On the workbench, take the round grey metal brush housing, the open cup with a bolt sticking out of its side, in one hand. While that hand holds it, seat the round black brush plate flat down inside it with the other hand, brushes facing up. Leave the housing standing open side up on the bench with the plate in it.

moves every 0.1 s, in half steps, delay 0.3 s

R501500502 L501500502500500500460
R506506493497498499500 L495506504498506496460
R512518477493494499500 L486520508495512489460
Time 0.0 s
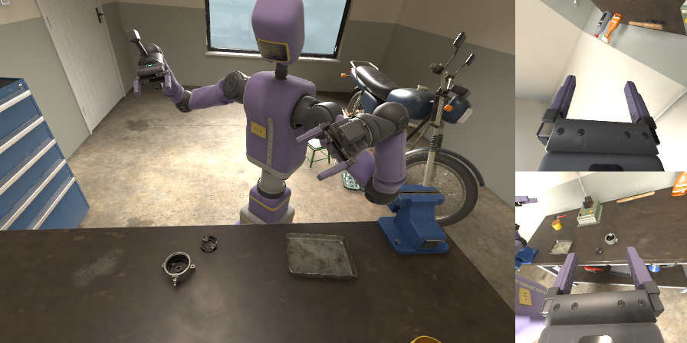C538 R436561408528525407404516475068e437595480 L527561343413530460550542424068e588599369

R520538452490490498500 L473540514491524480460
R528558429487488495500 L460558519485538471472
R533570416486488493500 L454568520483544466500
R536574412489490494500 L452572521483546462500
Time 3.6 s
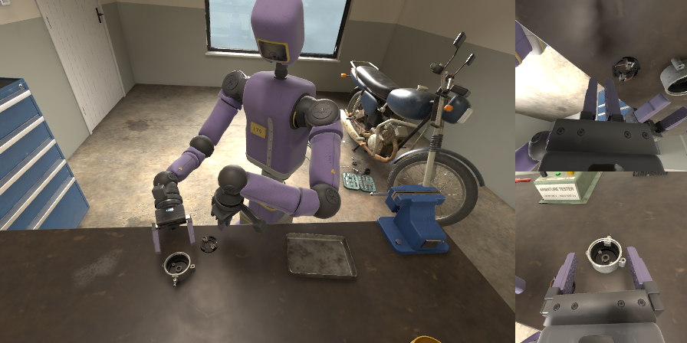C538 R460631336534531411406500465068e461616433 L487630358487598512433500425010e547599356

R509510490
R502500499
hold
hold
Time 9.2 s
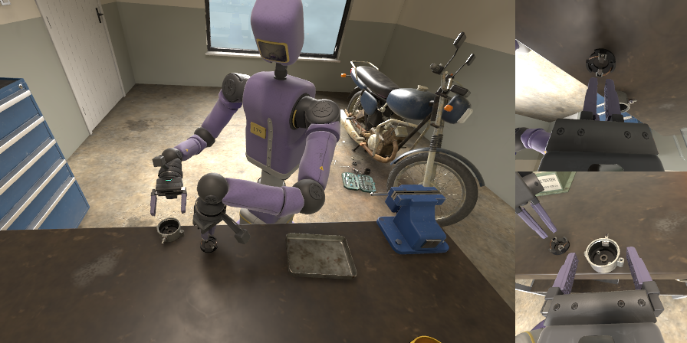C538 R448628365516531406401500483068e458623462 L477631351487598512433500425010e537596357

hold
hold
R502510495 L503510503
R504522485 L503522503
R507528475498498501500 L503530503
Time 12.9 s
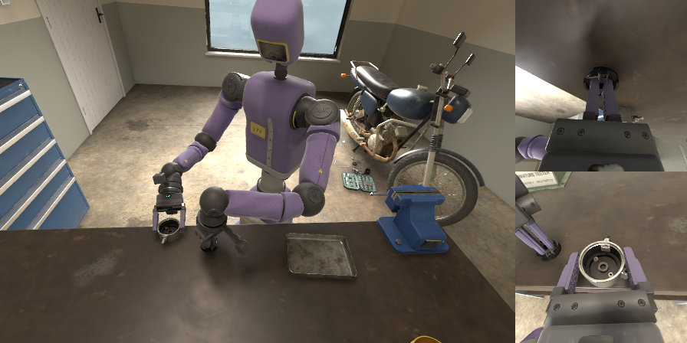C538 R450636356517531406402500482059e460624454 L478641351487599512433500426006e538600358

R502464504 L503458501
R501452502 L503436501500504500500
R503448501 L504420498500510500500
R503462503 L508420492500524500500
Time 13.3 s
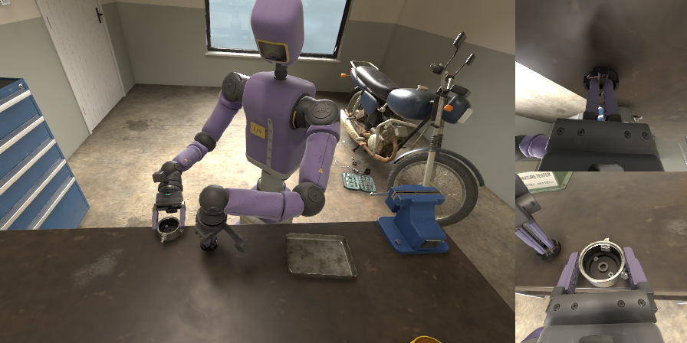C538 R449631357517531406402500482059e459623455 L478635351487599512432500426006e538598357

R502482504 L511432486500538500500e493442484
R501492502 L515456480500548500500e495446485
R503496501 L516478478500552500500e490466493
R508498499500498500500 L516492478500554500500e489470496
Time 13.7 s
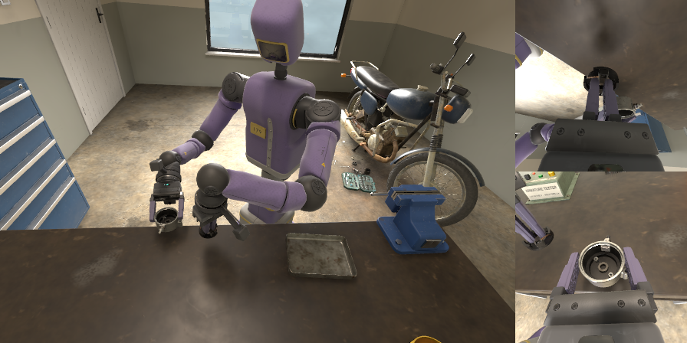C538 R449624357517531406402500482059e457622454 L479620349490599514420500440006e537588354

R516498493500494500500 L516496478500554500500
R539498479500486500500 L516498478500554500500
R563498464500476500500 L516500478500556500500
R578496453500470500500 L516500478498554501500
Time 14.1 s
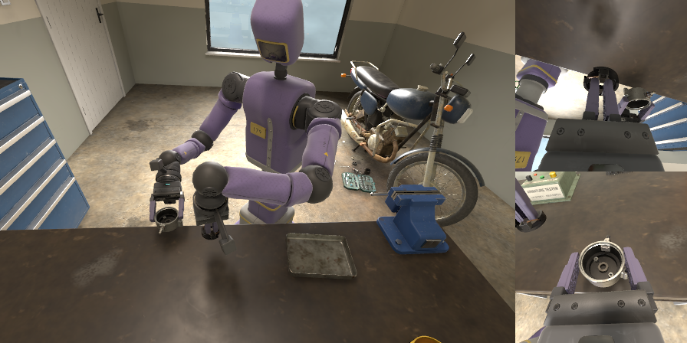C538 R452624355520531407402500479059e457622453 L482617343497598517402500482006e537582352

R587496449498468501500 L516498478498554501500
R593496448498466501500 L516498478500554500500
R591496449500466500500e530476419 L515500480499550498500
R584496452500468500500e535470421 L512504488499538498500
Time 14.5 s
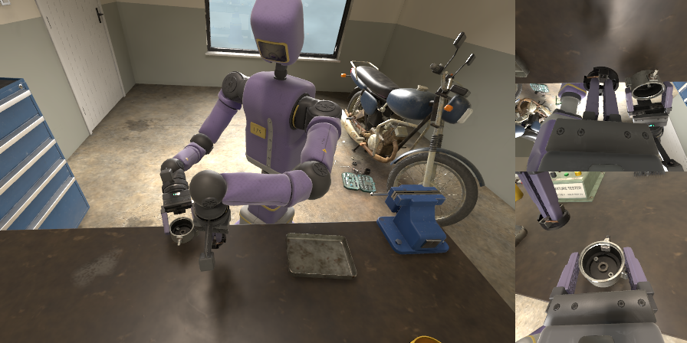C538 R467624345538531413408500460059e459620441 L485618337503598517402499518006e535579353

R574496459500472500500 L508508494500526500500
R554496474500480500500 L504508500498512501500
R534496487500488500500 L502506504
R516496497498494501500 L501502506500500500500
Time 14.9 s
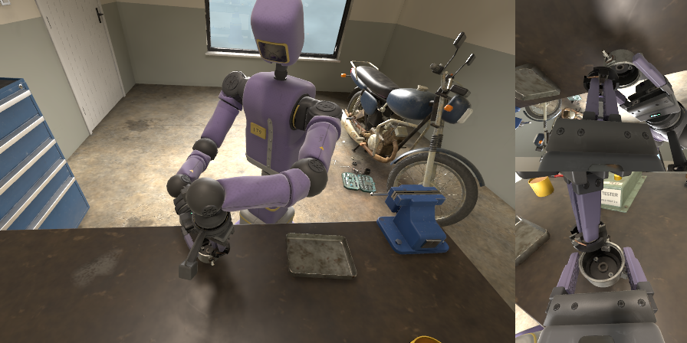C538 R485624333558531424420500439059e466614425 L488619333508598516412500547006e533578353

hold
R500498504
hold
hold
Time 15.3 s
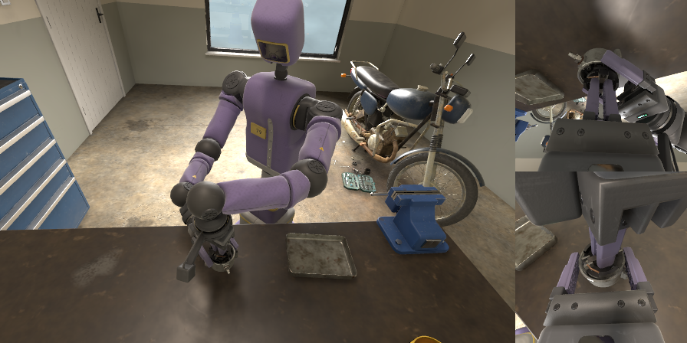C538 R490624331562531428424499435059e468612422 L488620333508598515412500548006e533579353

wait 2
R499496507
R500496509 L501498508
R500496509
hold
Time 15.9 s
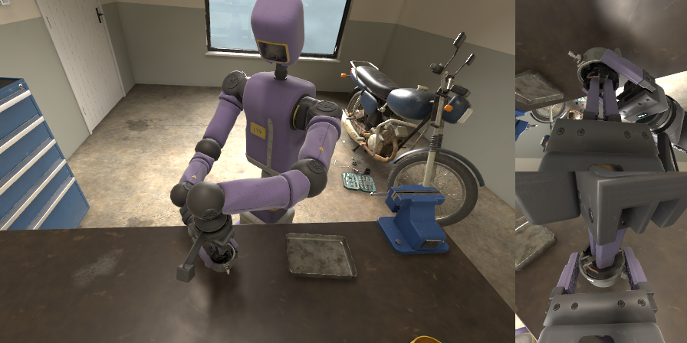C538 R489624331562531428424500435059e468611422 L488620333508598515412500548006e533579353

R500496504
hold
hold
hold
L504498505500502500500
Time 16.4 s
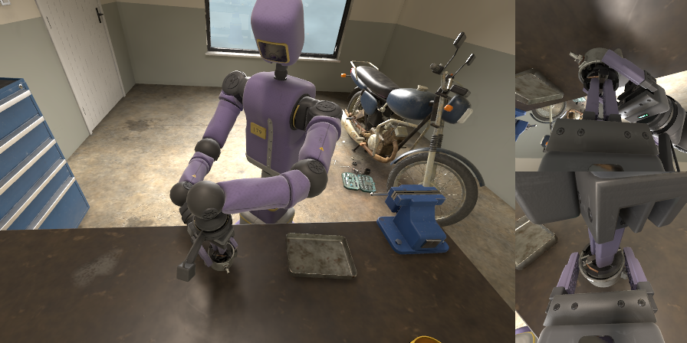C538 R489624331562531428424500435059e468612422 L488620333508598515412500548006e533579353

L506500504
L506504504
L504506505
L502508505
L502508505
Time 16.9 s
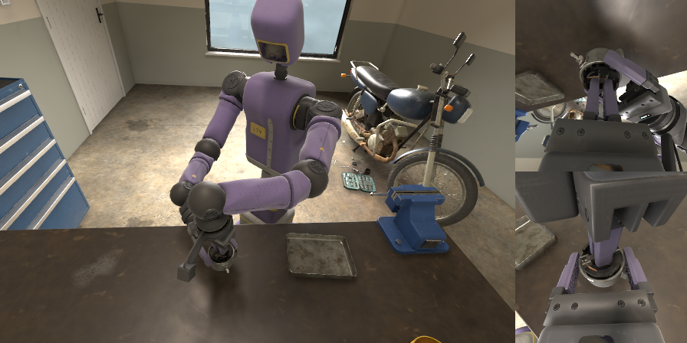C538 R489624331562531428424500435059e468612422 L488621333508598516413500549006e534579353

L502508504
L502508504
L501508506
L501508506
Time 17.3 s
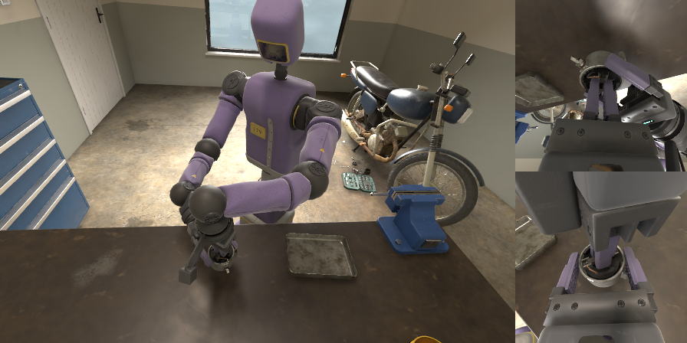C538 R489624331562531428424500435059e468612422 L488623333508598516413500549006e534580353

L502508505
L502508505
L502508505
L502508505
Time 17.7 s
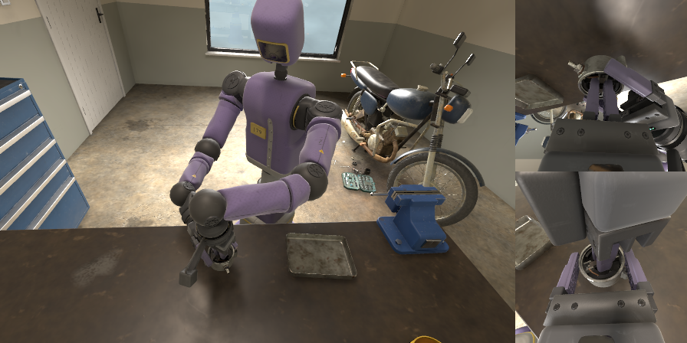C538 R489624331562531428424500435059e468612422 L488625333509598515413500549006e534581353

L502504504
L502502504
hold
hold
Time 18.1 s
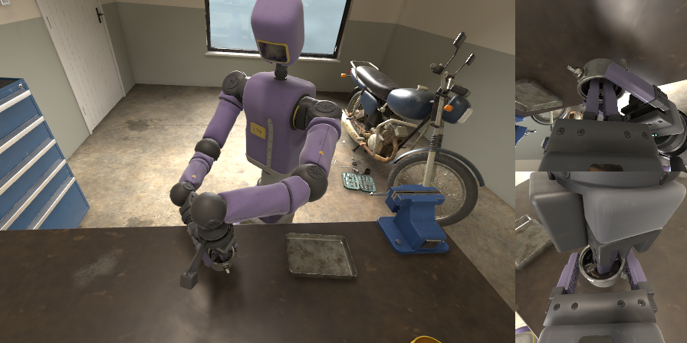C538 R489624331562531428424500435059e468612422 L488627333508598516413500549006e534582353

L502498505
hold
hold
hold
L502498505
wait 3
L502498505500500500510
L502498505500500500504
hold
L500490504500500500497
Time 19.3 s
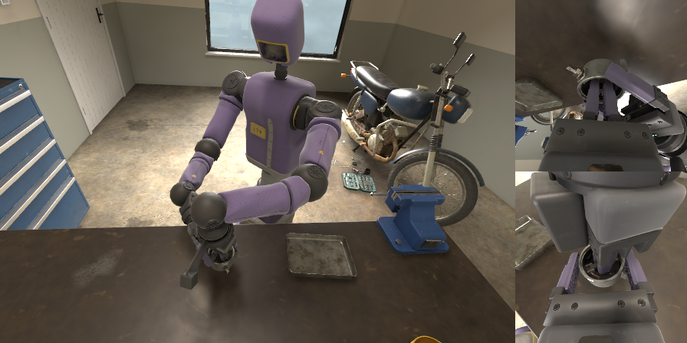C538 R489624331562531428424500435059e468612422 L488626333508598515413500549006e534582353

L501478506
L505468511500500500503
L511464515
R495498504500502500500 L525460533498500501500e532476488
